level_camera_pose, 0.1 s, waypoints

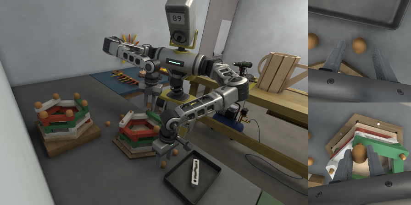R 8 400 701, 0 100 0, 95 0 -30, 25. L 84 517 445, 0 100 0, -74 0 -68, 50. Base. Camera 553, 4 48 88, 100 -9 0
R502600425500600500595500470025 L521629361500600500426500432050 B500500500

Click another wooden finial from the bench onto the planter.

R502605425500600500595500470016 L521635361500600500427500431050
